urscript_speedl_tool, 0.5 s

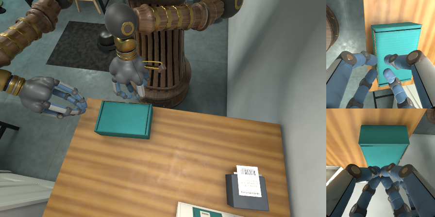R -335 554 240, 64 76 -6, 60 -45 66, 6, tips 0 -13 179, 13 0 178, 0 13 178, -13 0 178. L -137 566 308, -7 98 -20, 60 -12 -79, 26, tips 0 23 178, 22 0 177, 0 -23 177, -21 0 177. Base. Camera 1531, -3 92 39, 100 4 0

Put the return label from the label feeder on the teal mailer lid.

speedl(in_tool([-0.003, 0.000, -0.002, 0.01, 0.01, 0.00]), a=5) # right
rq_move(247) # right
set_thumb([0.000, 0.001, 0.001]) # right
set_index([0.000, 0.000, 0.002]) # right
set_middle([-0.002, 0.001, 0.000]) # right
set_ring([0.000, 0.000, 0.002]) # right
speedl(in_tool([0.001, 0.001, -0.004, 0.00, 0.00, 0.00]), a=5) # left
rq_move(215) # left
set_thumb([0.000, 0.012, 0.007]) # left
set_index([0.017, 0.000, 0.009]) # left
set_middle([0.000, -0.017, 0.009]) # left
set_ring([-0.021, 0.000, 0.009]) # left
set_base([-0.001, 0.000, -0.001])
